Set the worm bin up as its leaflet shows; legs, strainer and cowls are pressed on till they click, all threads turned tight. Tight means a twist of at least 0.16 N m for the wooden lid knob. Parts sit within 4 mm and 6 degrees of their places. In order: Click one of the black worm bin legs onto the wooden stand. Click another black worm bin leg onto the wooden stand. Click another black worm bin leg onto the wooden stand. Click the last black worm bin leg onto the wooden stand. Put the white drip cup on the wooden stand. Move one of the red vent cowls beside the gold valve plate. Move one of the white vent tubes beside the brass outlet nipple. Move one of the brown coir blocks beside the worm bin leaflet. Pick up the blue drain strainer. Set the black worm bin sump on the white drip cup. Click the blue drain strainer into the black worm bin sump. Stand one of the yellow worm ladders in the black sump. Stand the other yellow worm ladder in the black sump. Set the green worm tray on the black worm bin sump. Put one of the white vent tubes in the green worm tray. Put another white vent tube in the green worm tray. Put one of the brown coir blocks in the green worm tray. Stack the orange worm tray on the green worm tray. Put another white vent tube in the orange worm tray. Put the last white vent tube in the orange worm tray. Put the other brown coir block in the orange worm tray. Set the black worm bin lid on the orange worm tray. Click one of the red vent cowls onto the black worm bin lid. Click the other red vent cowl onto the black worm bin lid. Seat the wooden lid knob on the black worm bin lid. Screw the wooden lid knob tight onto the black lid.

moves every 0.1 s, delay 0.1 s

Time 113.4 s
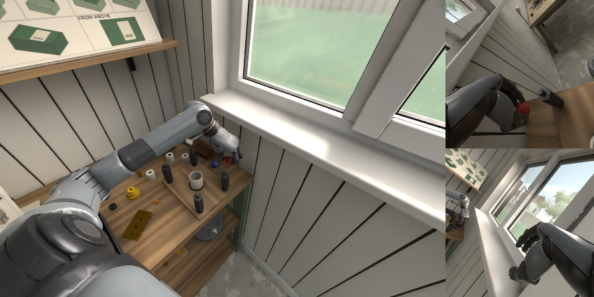C542 R635544240490583555487444582044t516516623i526576624m506577625r487540566e595573148 L502620368508598519407501537023t516475623i525435624m506435625r487458557e415589310 E530542

L445502472498512499500
L445507470498513500500
L449510468499514500500
L451512465500516500500
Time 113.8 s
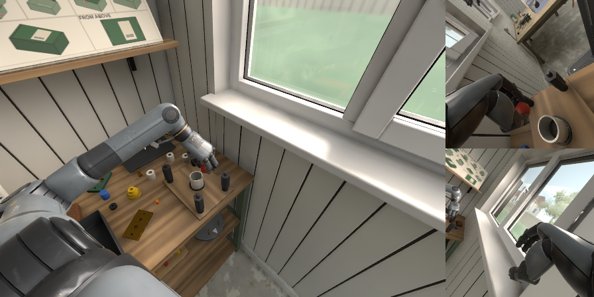C542 R635543240490583555487444582044t516516623i526576624m506577625r487540566e595573148 L480622355513598516416502554023t516475623i525435624m506435625r487458557e401586296 E530542

L454514461500517501500
L457517459500518501500
L462521457500519501500
L467525457499520501500
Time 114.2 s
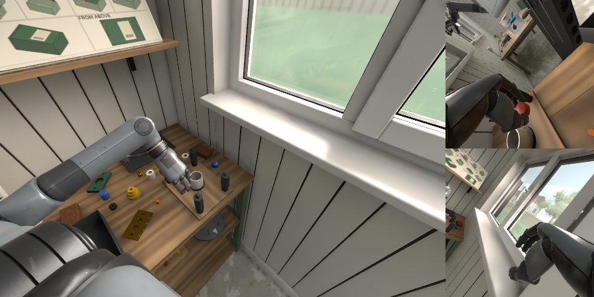C541 R635543240490583555487444582044t516516623i526576624m506577625r487540566e595573149 L461629338516598514433501574023t516475623i525435624m506435625r487458557e392585279 E530542

L477533466499517501500
L486539477499512501500
L493536488499507501500
L498527496499504501500
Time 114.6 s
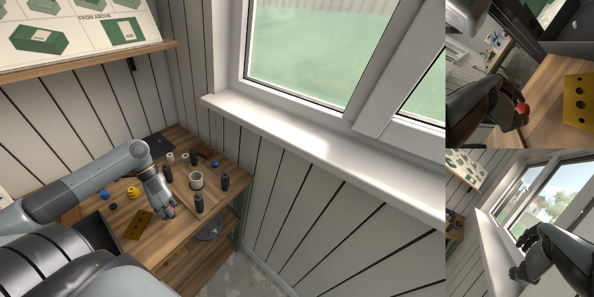C541 R635543240490583555487444582044t516516623i526576624m506577625r487540566e595573149 L454643327517598509448501586023t516475623i525435624m506435625r487458557e390586272 E530542

L500514499
L500504500500500500500
L500500499
hold
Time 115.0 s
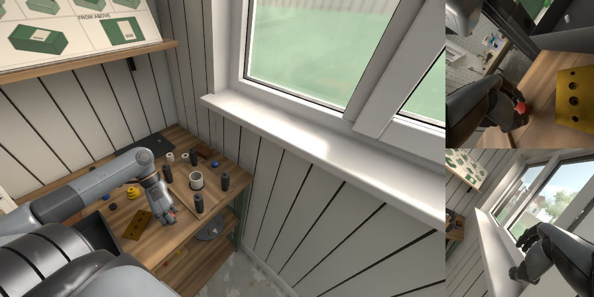C542 R635543240490583555487444582044t516516623i526576624m506577625r487540566e595573148 L454647327517598509450501586023t516475623i525435624m506435625r487458557e391587273 E530542

L500500500
L500502501
L500505500
L500506500
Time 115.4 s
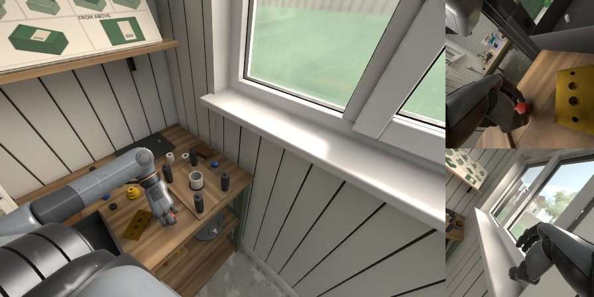C542 R635543240490583555487444582044t516516623i526576624m506577625r487540566e595573148 L454648327517598509450501586023t516475623i525435624m506435625r487458557e391587272 E530542

L500505500
L500505500t505470490r500499499
L500506500
L500500500
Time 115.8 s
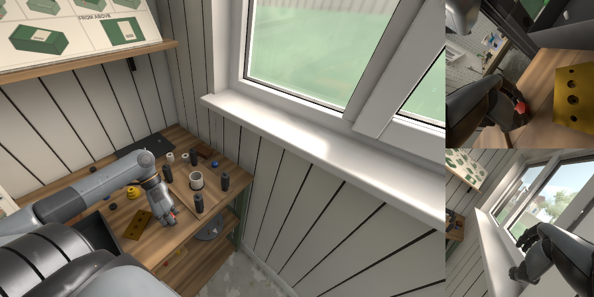C541 R635543240490583556487444582044t516516623i526576624m506577625r487540566e595574149 L454650327517598509450501586023t517475623i525436624m506435624r486457556e391588273 E530542

hold
hold
hold
hold
hold
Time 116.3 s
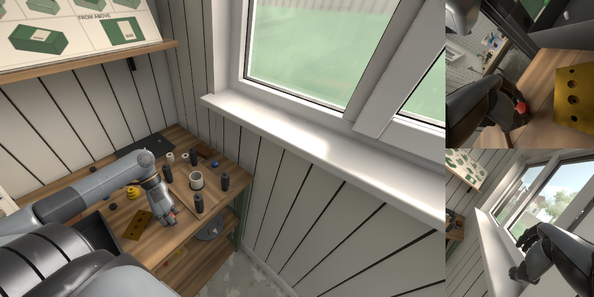C541 R635543240490583555487444582044t516516623i526576624m506577625r487540566e595574148 L454649327517598509450501586023t517475623i525436624m506435624r486457556e391588273 E530542

L499500500t502481495i499510497m500510496
L499499500t500497500i500502500m500502500
Lt500501500i500499500m500499500
Lt500501500i500498500m500498500
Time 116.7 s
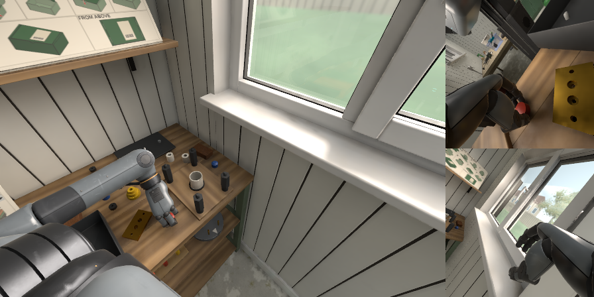C542 R635543240490583555487444582044t516516623i526576624m506577625r487540566e595573148 L454649327517598509450501586026t517477624i525435625m506435625r486457556e391588272 E530542

Lt500501500i500498500m500498500
L500498500t500502500i500498500m500498500
L500486500500498500500t500506500i501493500m500492500r500501503
L500472502500496500500t500510500i501488500m500487500r500501505
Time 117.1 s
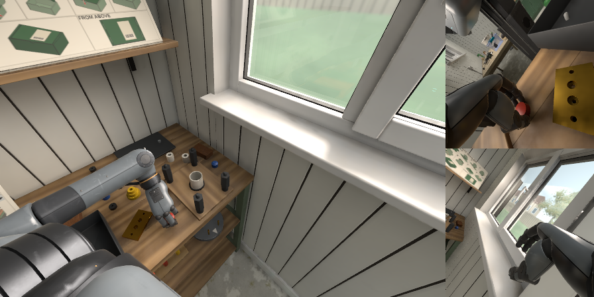C542 R635543240490583555487444582044t516516623i526576624m506577625r487540566e595573148 L454648327517598509449501586030t517479624i525432625m506432625r486457556e391587272 E530542

L500458508500491501500t500507500r500501505
L499451517500486502500r500501505
L500458532499479503500i500498500r500501505
L501467546498474503500r500501504
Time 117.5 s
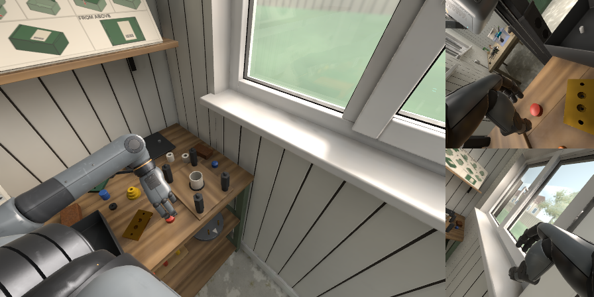C541 R635543240490583555487444582044t516516623i526576624m506577625r487540566e595574149 L454630332513598512436499577050t517486624i526421625m506420625r487459563e390584274 E530542

L501475554498472504500r500501503
L502479556497471504500
L504482556497470503500e508488532
L505483556497469502500e509487531
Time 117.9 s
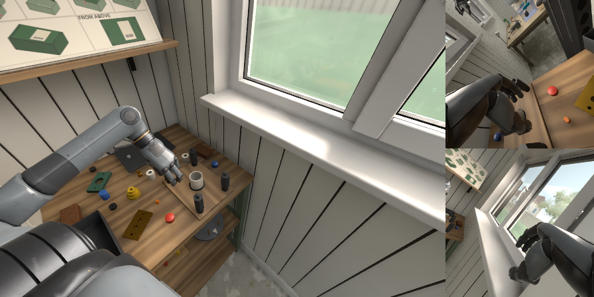C542 R635543240490583555487444582044t516516623i526576624m506577625r487540566e595573148 L454619355503599511410498543050t517487624i527421625m506420625r487460566e393580288 E530542

L505486555497470501500
L506489555497469500500
L506492554497469500500
L507496552497470499500
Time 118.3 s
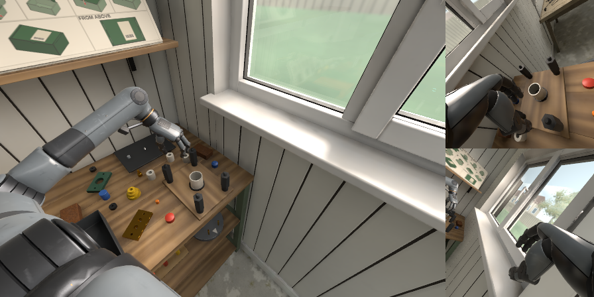C542 R635544240490583555487444582044t516516623i526576624m506577625r487540566e595574148 L457614378497600505400497499050t517487624i527421625m506420625r487460567e399576301 E530542

L507508547498471498500
L506522540498473498500
L504536525499480498500
L502543510501488499500
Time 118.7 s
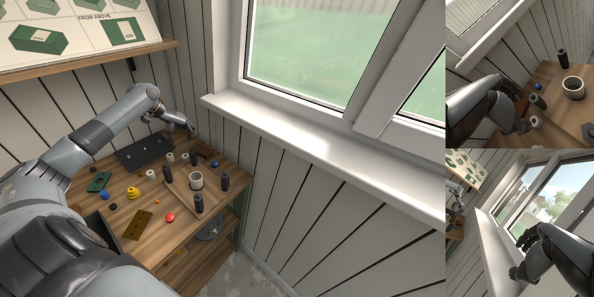C542 R635544240490583555487444582044t516516623i526576624m506577625r487540566e595574148 L459618397499600499409499459050t517487624i527421625m506420625r487460567e406580308 E530542

L500540502501493500500
L500528499501496500500
L500515499
L501506499
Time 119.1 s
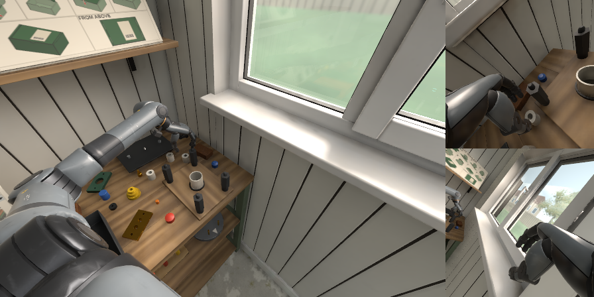C542 R635543240490583555487444582044t516516623i526576624m506577625r487540566e595574148 L459633398500600499413500450050t517487624i527421625m506420625r487460567e407585306 E530542

hold
hold
L497514501t500497500i500503500m500503500
L496527503501500500500t500495500i500505500m500506500
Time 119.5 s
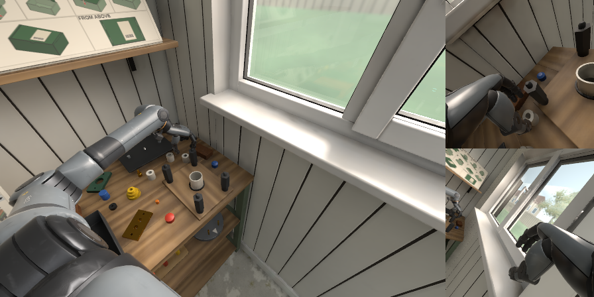C542 R635544240490583555487444582044t516516623i526576624m506577625r487540566e595574148 L459634398500600500413500450050t517487624i527421625m506420625r487460567e407586305 E530542

L497529502t500495500i500505500
L498523502t500495500i499505500m500506500
L499515500t500495500i499506500m500506500
L500507500t500496500i499506500m500506500
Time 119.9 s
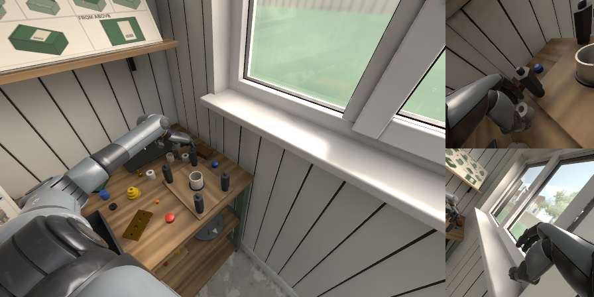C542 R635543240490583555487444582044t516516623i526576624m506577625r487540566e595574148 L458646399500600500413500450037t517481624i526427625m506427625r487460567e410589305 E530542

L500503500t500495500i499506500m500506500
Lt500495500i499506500m500506500
Lt500495500i499506500m500506500
Lt500499500i500501500m500503500
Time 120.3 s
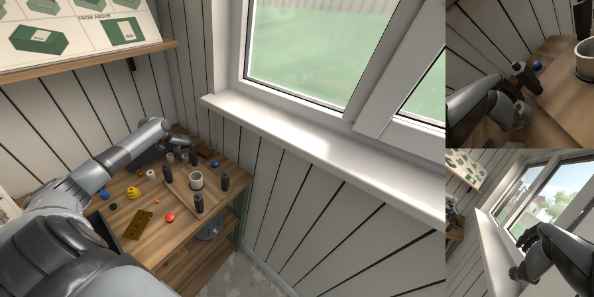C542 R635544240490583555487444582044t516516623i526576624m506577625r487540566e595574148 L458647399500600500413500450026t517476624i525434625m506434625r487460567e410590305 E530542

Lt501487497i500506498m500505497r500500499
Lt502475492i499511496m500510495r500500497
Lt503467488i499516494m500514493
Lt503469489r500500497
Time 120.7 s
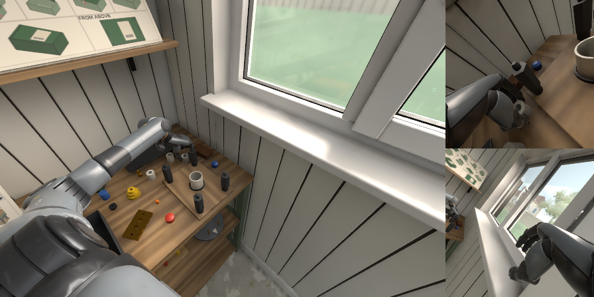C542 R635544240490583555487444582044t516516623i526576624m506577625r487540566e595574148 L458647399500600500413500450022t517474624i525435625m506435625r487460565e410590305 E530542

L500498500i499518494m500515493r500500497
L499486499t504469489r500500497
L495473497500498500500r500500497e487486497
L483469490500491500500
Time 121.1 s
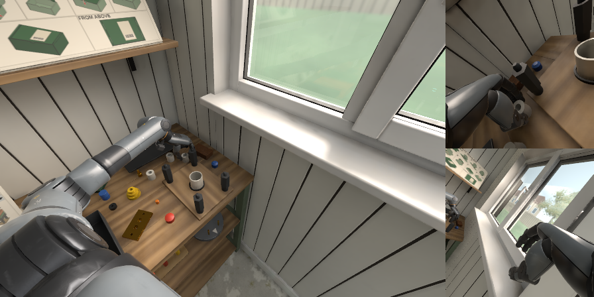C542 R635544240490583555487444582044t516516623i526576624m506577625r487540566e595574148 L457643399500600500413500450022t516474624i525435625m506436624r487460561e407587304 E530542

L471472481500485500500m500515494r500499497
L463482475500481499500
L459493473499478499500
L454500472499476499500t505469488r500499499
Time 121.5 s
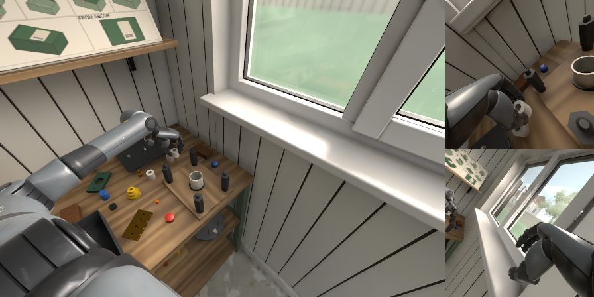C541 R635543240490583555487444582044t516516623i526576624m506577625r487540566e595573149 L445633391501600501427501431022t516474624i525435625m506436625r487459558e394580289 E530542

L452501470500474499500e481501448
L450501468499473500500e487506447
L449501467499473500500
L449502467499473500500
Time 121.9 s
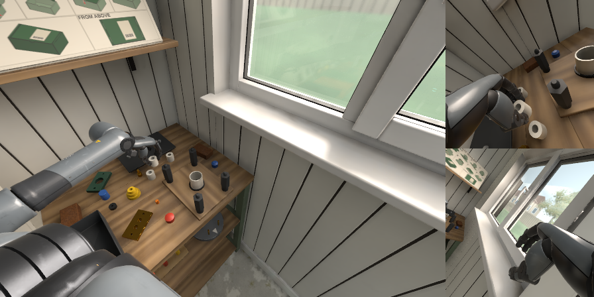C542 R635543240490583555487444582044t516516623i526576624m506577625r487540566e595573148 L422632376502600501464502407022t516474623i525435625m506436625r487458557e388582267 E530542

L451505468499474500500
L458514473499478500500
L468524480500483500500
L482527489500490500500
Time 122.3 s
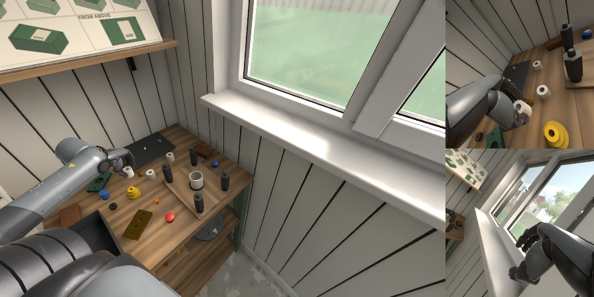C541 R635543240490583555487444582044t516516623i526576624m506577625r487540566e595573149 L405636365502600501493502400022t516474623i525435625m506436625r487458557e389586250 E530542

L492525495499495500500
L498515498
L500505499
hold
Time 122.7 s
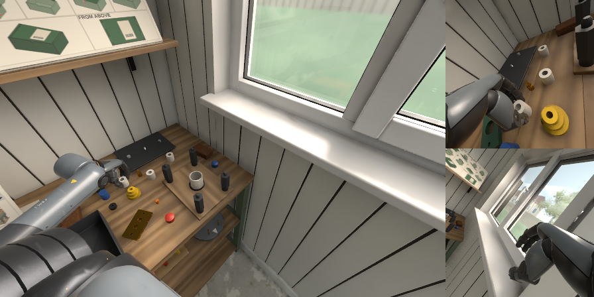C542 R635543240490583555487444582044t516516623i526576624m506577625r487540566e595573148 L402644363502600501500501400022t516474623i525435625m506436625r487458557e391589249 E530542

hold
hold
L500503501
L500505501
